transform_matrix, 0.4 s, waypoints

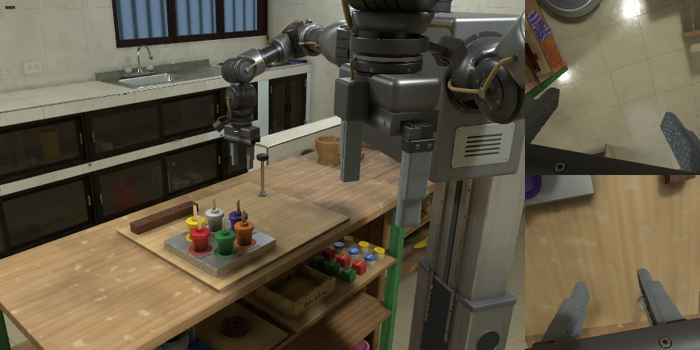R 284 -574 182, 0 0 -100, 57 -82 0, 53. L 381 424 490, 0 0 -100, 0 100 0, 110. Base. Camera 618 836 677, -26 -90 -35, -96 27 0
right matrix: 0.824 0.566 -0.003 0.284 0.566 -0.824 -0.004 -0.574 -0.005 0.001 -1.000 0.182; gripper: 0.053
left matrix: -1.000 0.000 -0.001 0.381 0.000 1.000 -0.001 0.424 0.001 -0.001 -1.000 0.490; gripper: 0.110
base: 0.000 0.000 0.000

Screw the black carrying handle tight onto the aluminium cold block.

right matrix: 0.798 0.602 -0.003 0.215 0.602 -0.798 -0.001 -0.658 -0.003 -0.001 -1.000 0.194
left matrix: -1.000 0.000 -0.001 0.381 0.000 1.000 0.000 0.423 0.001 0.000 -1.000 0.490
